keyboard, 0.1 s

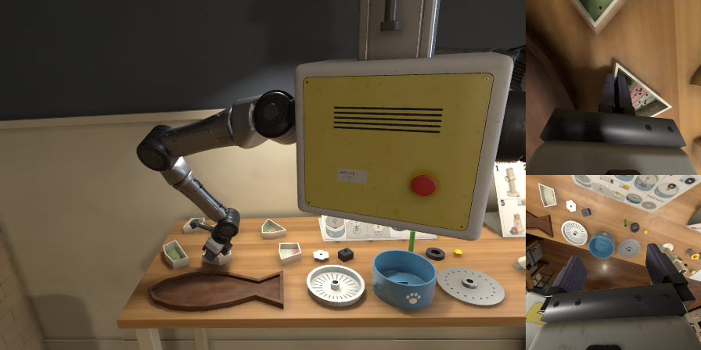R 419 202 1057, -7 100 3, 91 5 42, 94. L -224 656 987, -47 85 22, 42 0 91, 4. Base. Camera 690, -2 35 94, 100 6 0

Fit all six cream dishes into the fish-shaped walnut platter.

L> a1 r10 w1 x4
